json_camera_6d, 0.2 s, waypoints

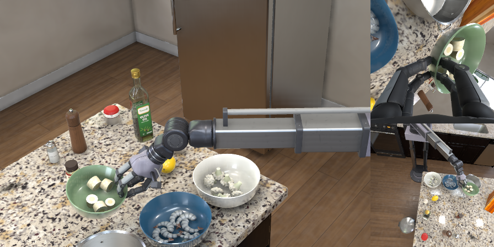R -176 187 1492, -62 65 44, -72 -24 -65, 0, tips 19 -5 145, 18 8 146, -18 7 146, -18 -9 146. Camera 1177, -6 -81 -58
{"arm": {"position": [-0.176, 0.187, 1.492], "rotation": [0.315, 0.724, -0.614, -0.718, -0.242, -0.653], "gripper": 0.000, "thumb": [0.019, -0.005, 0.145], "index": [0.018, 0.008, 0.146], "middle": [-0.018, 0.007, 0.146], "ring": [-0.018, -0.009, 0.146]}}

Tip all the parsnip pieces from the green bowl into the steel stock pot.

{"arm": {"position": [-0.183, 0.198, 1.459], "rotation": [0.334, 0.815, -0.474, -0.672, -0.147, -0.726], "gripper": 0.000, "thumb": [0.018, 0.020, 0.129], "index": [0.018, -0.032, 0.115], "middle": [-0.018, -0.031, 0.116], "ring": [-0.018, 0.031, 0.116]}}
